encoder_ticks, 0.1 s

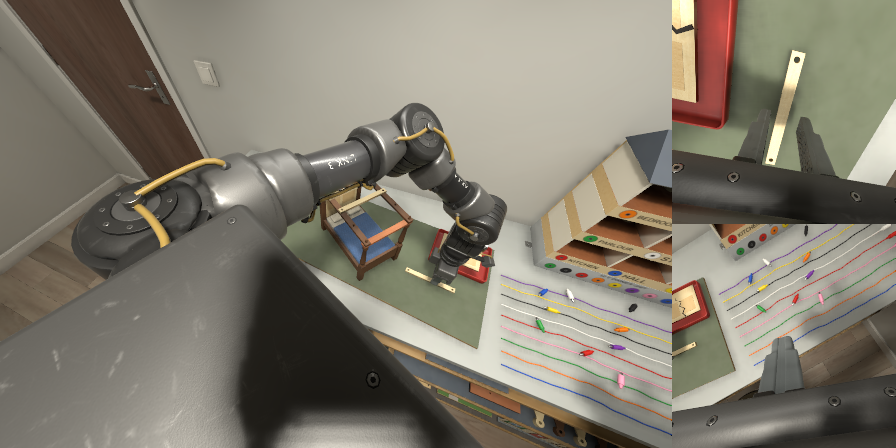R joints 117 55 -126 138 -58 -32 -20, 488 -321 1095, 57 6 -82, 9 -100 -1, 0. L joints 85 0 -127 73 -53 5 -85, 537 66 854, 0 0 -100, -95 -31 0, 30. Torso joints 843. Base. Head 46 53. Camera 102 53 1530, 42 43 -80, 72 -69 0
3380,2674,618,3619,1384,1679,1817,0,3017,2047,598,2883,1451,2110,1078,30,843,0,0,2048,2572,2652

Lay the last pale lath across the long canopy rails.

3379,2674,618,3618,1384,1679,1817,0,2991,2039,586,2850,1465,2108,1064,30,843,0,0,2048,2572,2652
